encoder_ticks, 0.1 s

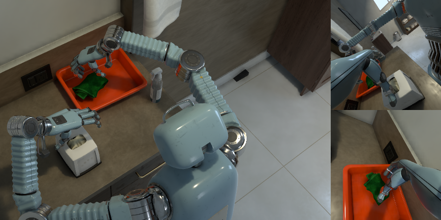R joints 103 39 -72 57 95 -66 -2, 706 -12 927, -23 -22 -95, 71 63 -32, 81, tips 16 40 127, 25 138 127, 6 137 127, -11 138 122, -27 140 107. L joints 51 69 -1 102 121 -97 -41, 449 198 1007, 0 2 -100, -1 100 2, 108, tips 16 -9 119, 24 -170 118, 7 -171 118, -12 -171 113, -28 -167 91. Torso joints 268. Camera -252 499 2315, 39 -39 -83, -61 -79 9
3215,2488,1224,2694,3126,1297,2029,81,16,40,127,25,138,127,6,137,127,-11,138,122,-27,140,107,2632,2832,2033,3214,3424,949,1582,108,16,-9,119,24,-170,118,7,-171,118,-12,-171,113,-28,-167,91,268

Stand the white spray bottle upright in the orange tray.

3247,2580,1224,2813,3134,1288,2102,76,16,44,128,25,135,127,6,136,127,-11,134,122,-27,137,106,2633,2831,2032,3213,3423,949,1582,108,16,-10,119,24,-170,118,6,-171,118,-12,-171,113,-28,-167,91,269
